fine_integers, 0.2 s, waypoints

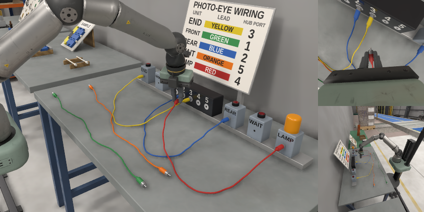R 658 -195 105, 18 11 -98, 51 -86 0, 14. Base. Camera -7 -968 573, 54 72 -44, 80 -60 0
65780,-19474,10486,-29565,-8116,-3144,1392,0,0,0

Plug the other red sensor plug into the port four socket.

69053,-19163,9785,-30771,-3781,-3165,0,0,102,0
